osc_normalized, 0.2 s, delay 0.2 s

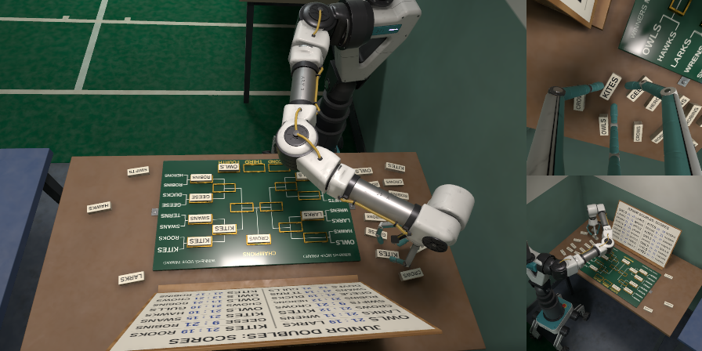R 652 -98 853, -1 -1 -100, -95 32 1, 48, tips 0 -30 200, 26 15 199, -26 15 199. Base. Camera 826 -594 1743, -47 18 -87, 24 97 8

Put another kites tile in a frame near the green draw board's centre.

[-0.002, -0.001, 0.004, 0.000, 0.000, 0.000, 0.46, 0.000, 0.000, 0.000, 0.000, 0.000, 0.000, 0.000, 0.000, 0.000, 0.000, 0.000, 0.000]
